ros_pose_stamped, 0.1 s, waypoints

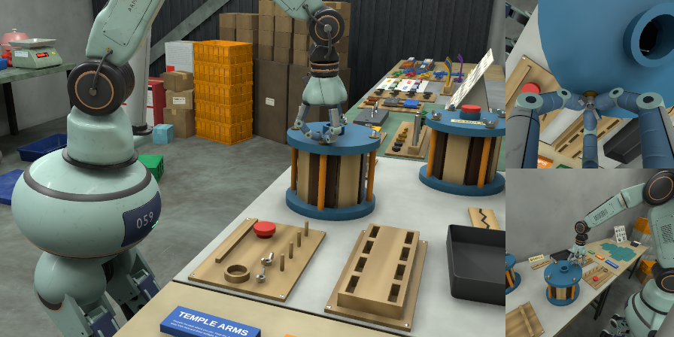R 423 183 189, 3 6 -100, 98 19 4, 10, tips 0 -14 131, 13 7 132, -9 6 132. Base. Camera 698 -905 516, -36 87 -33, 92 38 0
pose: {position: {x: 0.4231, y: 0.1830, z: 0.1886}, orientation: {x: -0.634, y: -0.773, z: -0.034, w: 0.009}}
gripper: {position: 0.0103}
thumb: {thumb_x: 0.0000, thumb_y: -0.0139, thumb_z: 0.1313}
index: {index_x: 0.0128, index_y: 0.0075, index_z: 0.1319}
middle: {middle_x: -0.0088, middle_y: 0.0060, middle_z: 0.1316}
base: {forward: 0.0000, left: 0.0000, turn_left: 0.000}

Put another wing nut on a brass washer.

pose: {position: {x: 0.4210, y: 0.1844, z: 0.1871}, orientation: {x: -0.858, y: -0.514, z: -0.009, w: 0.000}}
gripper: {position: 0.0000}
thumb: {thumb_x: 0.0000, thumb_y: -0.0060, thumb_z: 0.1262}
index: {index_x: 0.0036, index_y: -0.0013, index_z: 0.1249}
middle: {middle_x: -0.0040, middle_y: 0.0030, middle_z: 0.1291}
base: {forward: 0.0000, left: -0.0001, turn_left: 0.001}
